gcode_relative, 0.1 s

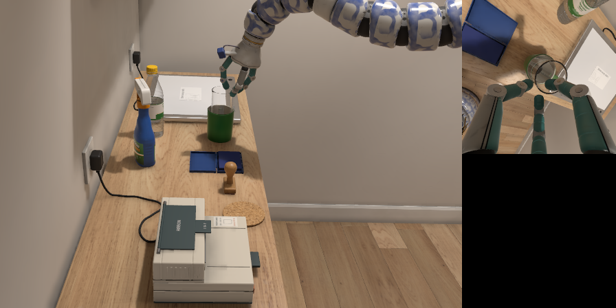R 334 -933 168, 9 -31 -95, -69 -70 16, 24, tips 0 -20 146, 17 10 146, -17 10 146. Camera 1360 -42 672, -67 -58 -47, -67 74 5

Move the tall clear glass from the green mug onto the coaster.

G91 G1 X-0.6 Y0.2 Z-3.0 A0.0 B0.0 C0.0 S14.8
M100 (thumb) 0.0 -10.0 4.2
M100 (index) 11.1 6.4 5.3
M100 (middle) -12.0 6.4 5.3
